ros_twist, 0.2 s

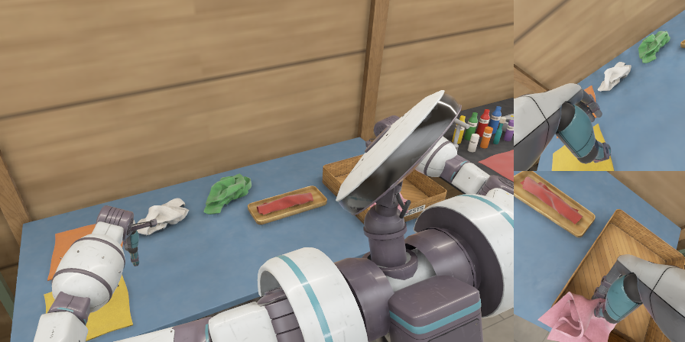R 703 -498 936, -56 0 -83, 83 -1 -56, 1, tips 14 38 154, 30 56 153, 8 63 156. L 726 456 967, 0 0 -100, -100 0 0, 60, tips 21 -18 153, 30 -98 154, 6 -98 155. Base. Camera -342 420 1898, 78 -30 -55, -38 -92 -4

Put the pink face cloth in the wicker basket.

right_twist: {linear: {x: 0.037, y: -0.005, z: -0.025}, angular: {x: 0.01, y: 0.06, z: 0.00}}
right_gripper: {position: 0.000}
right_thumb: {thumb_x: 0.000, thumb_y: 0.000, thumb_z: 0.000}
right_index: {index_x: 0.000, index_y: 0.000, index_z: 0.000}
right_middle: {middle_x: 0.000, middle_y: 0.000, middle_z: 0.000}
left_twist: {linear: {x: 0.000, y: 0.000, z: 0.000}, angular: {x: 0.00, y: 0.00, z: 0.00}}
left_gripper: {position: 0.060}
left_thumb: {thumb_x: 0.000, thumb_y: 0.000, thumb_z: 0.000}
left_index: {index_x: 0.000, index_y: 0.000, index_z: 0.000}
left_middle: {middle_x: 0.000, middle_y: 0.000, middle_z: 0.000}
cmd_vel: {linear: {x: 0.000, y: 0.000}, angular: {z: 0.00}}
